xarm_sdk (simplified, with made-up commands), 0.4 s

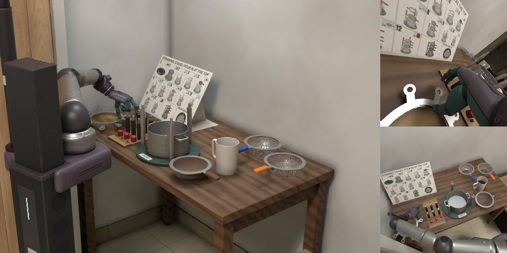R 661 309 54, 8 -17 -98, 43 -88 19, 64, tips 14 6 125, 24 85 126, 6 85 125, -10 40 66, -21 40 59. Base. Camera -1103 -1334 937, 75 55 -36, 59 -81 1
arm.set_servo_cartesian([660.7, 308.5, 54.3, 169.2, 0.0, 26.2])
arm.set_gripper_position(564)
arm.move_thumb(14.4, 6.4, 124.7)
arm.move_index(24.0, 85.4, 125.8)
arm.move_middle(6.0, 84.9, 125.4)
arm.move_ring(-9.8, 39.9, 65.9)
arm.move_little(-21.5, 39.5, 59.3)
base.move(0.0, 0.0, 0.0)

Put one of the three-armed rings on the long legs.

arm.set_servo_cartesian([673.5, 284.1, 53.5, 169.1, -0.1, 26.2])
arm.set_gripper_position(539)
arm.move_thumb(15.4, 8.9, 124.7)
arm.move_index(24.0, 85.6, 125.8)
arm.move_middle(6.0, 85.0, 125.3)
arm.move_ring(-9.9, 39.9, 65.4)
arm.move_little(-20.9, 39.6, 58.7)
base.move(-0.2, -0.1, 0.0)
